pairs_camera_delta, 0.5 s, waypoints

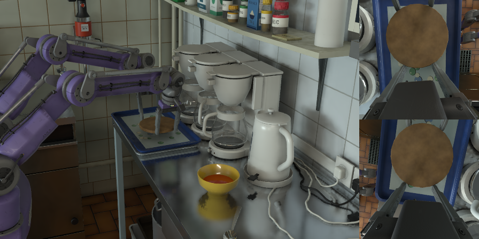R -53 41 1843, -12 82 56, 89 -16 42, 71. L -123 -14 1977, 11 98 17, -89 17 -41, 71. Camera 1636, 1 -93 -38

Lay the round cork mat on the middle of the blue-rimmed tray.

R: position x=-26 y=+11 z=+72 rotation rx=+1.5 ry=+0.7 rz=+0.5 grip=-1 | L: position x=-20 y=+15 z=+62 rotation rx=-0.9 ry=+0.8 rz=+0.2 grip=-1
